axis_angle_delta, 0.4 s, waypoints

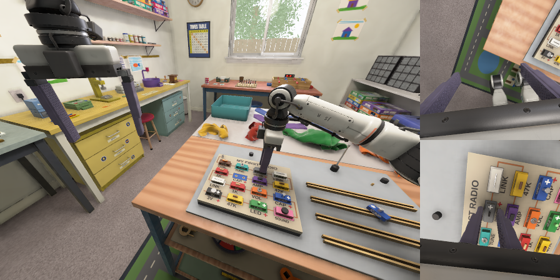R 501 -306 68, 0 0 -100, -86 51 0, 29. L 487 147 277, 0 0 -100, 0 -100 0, 128. Base. Camera 157 -20 433, 83 -19 -53, -22 -97 0

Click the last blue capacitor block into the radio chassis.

right position: -4.3 -5.2 1.0; rotation: 0.00 0.01 1.00 23.9
left position: -0.1 0.0 0.0
base: 0.0 0.0 0.0
